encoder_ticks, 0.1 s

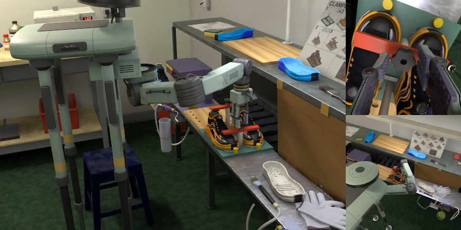R joints 69 105 -84 119 -74 88 112, 640 -53 126, 0 0 -100, -88 -47 0, 44. Torso joints 612. Base. Camera 209 -1671 859, 8 92 -38, 99 -10 -5
2829,3239,1092,3399,1203,3049,3328,44,612,0,0,2048

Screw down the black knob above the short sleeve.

2825,3210,1108,3399,1186,3078,3011,44,612,0,0,2048
